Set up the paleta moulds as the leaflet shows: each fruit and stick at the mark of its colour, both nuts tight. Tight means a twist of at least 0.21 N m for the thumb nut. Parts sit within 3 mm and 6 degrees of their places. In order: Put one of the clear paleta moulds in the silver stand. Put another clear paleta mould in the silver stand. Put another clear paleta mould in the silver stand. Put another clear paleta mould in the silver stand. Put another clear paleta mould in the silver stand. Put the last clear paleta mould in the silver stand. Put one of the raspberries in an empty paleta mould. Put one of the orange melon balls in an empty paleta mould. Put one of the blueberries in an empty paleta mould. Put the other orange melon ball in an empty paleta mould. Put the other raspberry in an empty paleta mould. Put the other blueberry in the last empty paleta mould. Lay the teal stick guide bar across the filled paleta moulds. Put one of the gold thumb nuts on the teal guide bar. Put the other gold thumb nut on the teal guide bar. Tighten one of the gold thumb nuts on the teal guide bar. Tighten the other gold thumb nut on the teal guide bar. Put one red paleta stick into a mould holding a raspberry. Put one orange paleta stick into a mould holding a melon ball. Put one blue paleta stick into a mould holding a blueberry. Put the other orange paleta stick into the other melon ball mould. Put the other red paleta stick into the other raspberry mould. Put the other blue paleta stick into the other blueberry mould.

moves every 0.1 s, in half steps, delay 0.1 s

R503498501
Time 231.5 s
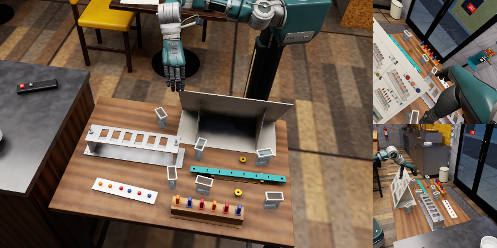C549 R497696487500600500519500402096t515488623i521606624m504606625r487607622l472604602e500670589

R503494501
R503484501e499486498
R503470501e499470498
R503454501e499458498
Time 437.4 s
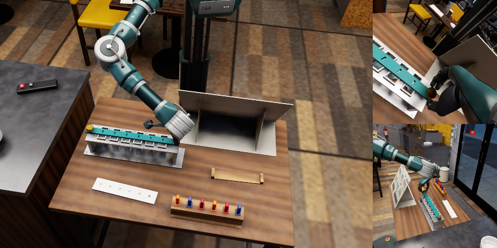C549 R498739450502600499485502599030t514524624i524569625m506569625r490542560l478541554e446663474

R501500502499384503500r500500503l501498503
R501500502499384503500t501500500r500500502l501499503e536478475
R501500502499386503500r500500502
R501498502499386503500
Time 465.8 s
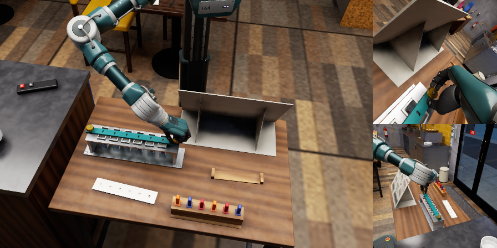C549 R497740450501600499597500525025t515526625i523566625m506566625r490543556l478542551e422661492

R503498501500390500500t499497500i500501500
R503498501501386502500m500502500r500499502l500499501
R501498502501386502500t500499500i500501500r500498503l500498504
R501500502499386503500t501500500m500501500r501497504l501497504
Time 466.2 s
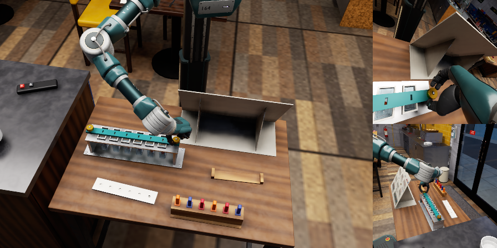C549 R497740450501600499552500585030t514523625i524568625m506569625r490542557l478541552e436664480

R501500502499386503500r500499506l501499505
R501498502499386503500e565488456
R501498502499386503500r500500504l500500503
R501500502499386503500r500500502
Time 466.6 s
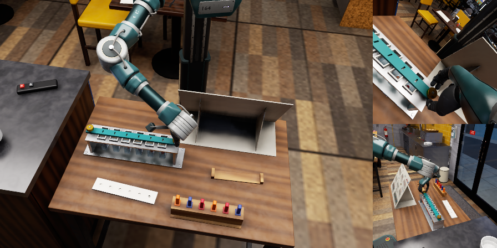C549 R497740450502600499475502597031t515523625i523569625m506570625r490541563l478539557e448662472

R501500502499386503500r500500502l500500502
R500498500499386503500
R501500502499386503500l501500501
R501500502501386502500
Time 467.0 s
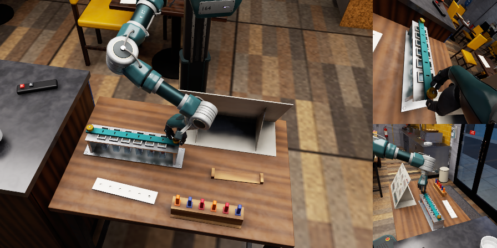C549 R497740450502600499418502558031t515523625i523569625m506570625r490541565l478539559e453659469

R503500503500388500500
R503498503500392500500
R501498504498406501500
R501498502498426501500e483470500
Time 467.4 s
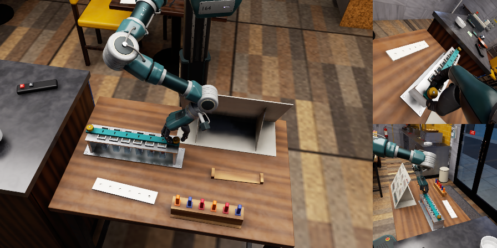C549 R498740450502600499404502474031t515523625i523569625m506570625r490541566l479539560e450653468

R503500503500458500500
R503500503500484500500
hold
hold
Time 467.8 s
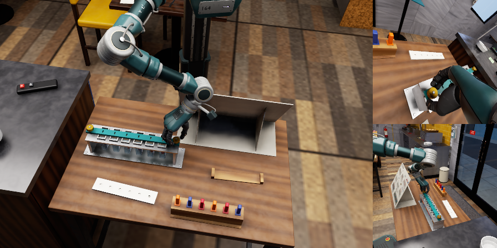C549 R498740450502600499414501449031t515523625i523569625m506570625r490541566l479539560e449650468

R501498502t500504500i500499501m500497500
R501498502500502500500t500506500i500497501m500495500
R501498502500504500500i500496500m500495500
R501498502500510500500t500501500i500498500m500499500
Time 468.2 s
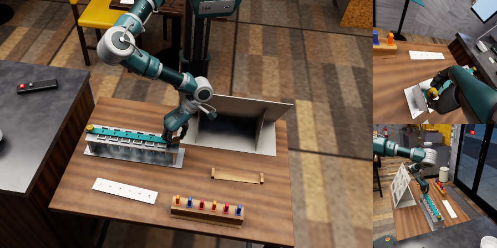C549 R498740450502600499413501450024t515527625i524567626m506566625r490541566l479539560e449650468

R501500502500532500500t501509497i500496498m500497498r500500499l500500499
R501500502500560500500t502519493i499491497m500492496r500500497l500500497
R503500501500586500500t503526490i498488496m500489495
R501498502500602500500t504530489i498487496m500488495r500500497l501500497
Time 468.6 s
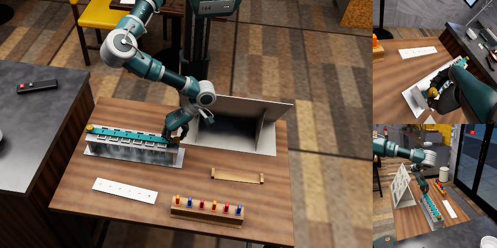C549 R498741450502600499401502485020t515530623i524565625m506564624r490541563l479539557e452654468

R501498502500612500500t504530487i498485495m499486494r500500497
R501498502501614502500t504531487i498484495m499485494l501501498
R499498503501614502500t504529489i498486496m499487495r500500497l500501498
R499498503500614500500t504527490i498487496l500500498
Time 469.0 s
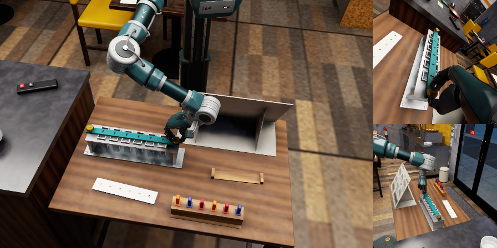C549 R498741450501600499420501560019t514530624i524564625m506564624r490541560l479540554e453660469

R499498504499614498500t504525491i498488496m500489495r500501497l500500498
R499498504500616500500t505522493i498490497m500490496l500501498
R501498504500614500500t506519494i498492498m500492497r500501498
R501498504500614500500t508518495i498493498l500501499e444504534
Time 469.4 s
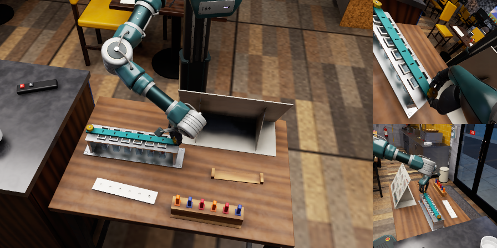C549 R497741450500600499487501599019t510530624i525564625m506564624r490541557l479541552e446664474

R499498504499614498500t510516496i498493498m500494498r499501499l500501499
R503498503500460500500
Ri498494498r500501499
Rt509518495i499497499r500501499
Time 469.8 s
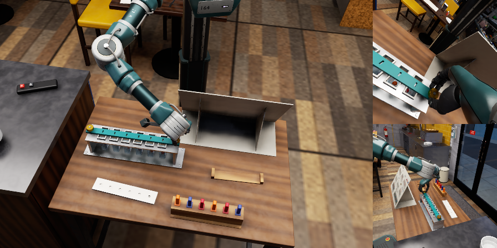C549 R497740450500600499491501600019t519529625i524564625m506563625r490542556l478542551e447663474

Rt500516495i498493498m500495498
hold
R499500504499496498500t499508498i499496499m500497499
R499500504499492498500t501500500i501500500m500499500
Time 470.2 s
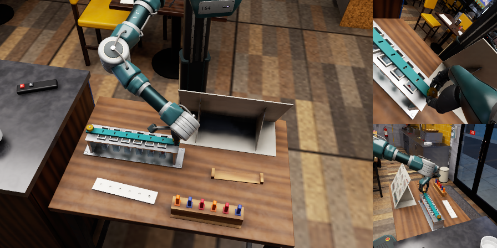C549 R497740450501600499490501599020t518529624i524564625m505564625r490543556l478542551e446663474

R499500504497486499500t501499500i501501500m500501500
R499500504498478501500t501499500i500503500m500502500
R499500504500478500500t500499500i500503500m500503500
Rt500498500i500504500m500503500
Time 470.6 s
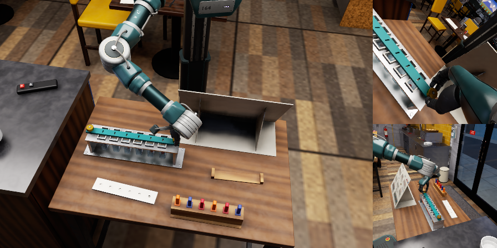C549 R497740450501600498477502597025t519526625i524567625m505566625r490543556l478542551e447663473

Rt500498499i500502500
hold
Rt500498500m500501500r500499501l500500501
R503498501t496505500i499495500m501496500r500497510l501497509
Rt496509500i500491500
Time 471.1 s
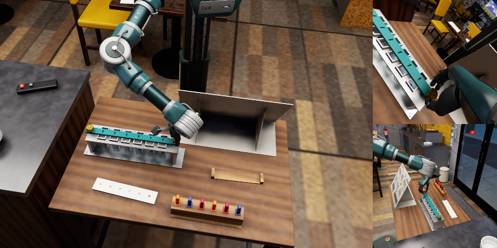C549 R497741450501600499476502597029t519524624i524569625m505568625r490542557l478541552e447663473

R503498501t497504500i500496500
R503498503501502502500t498498500i500498500m500501500
R503498503t500515496i498494498m500494498r500501499l500501499
Rt502530488i498487495m499487494r500500497l500500497
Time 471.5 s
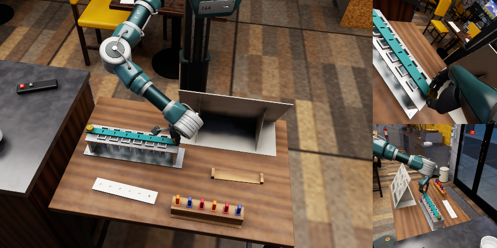C549 R497740450501600499476501597023t516526625i524564626m506565625r490540566l479539560e447663473

R503498501498502501500t504540481i497481492m499482491r500500497l501500497
R503498503498506501500m499482492r500500497l501501497
R504496505500512500500m499481492r500500497l501501497
R504496505499520498500t504537482r500500497
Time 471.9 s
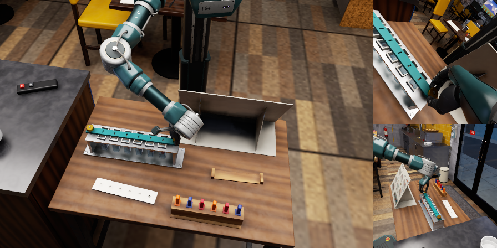C549 R497741450500600498479502598018t516530624i524562625m506564624r490540562l479539556e447663473

R504498505499524498500r500500497l500500498
R504498505500526500500t505535484m501483492r500501497l500500498
R504498505500526500500t505534485i497483494l500500498
R504498505500524500500t506533485i497484494m501485493r500501498l500501498
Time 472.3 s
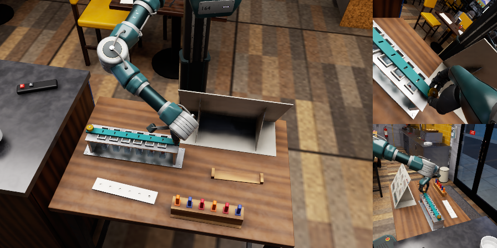C549 R497741450501600499493501600018t514530624i524562625m505563625r490540559l479540553e445663474

R503496503500524500500t506532487i497485495
R503498503500524500500t507531487i497486495m500486493r500501499
R504498505499518498500t508530488m499485494l500501499
R504498505499510498500t509529489i496487496m499485494r499501499
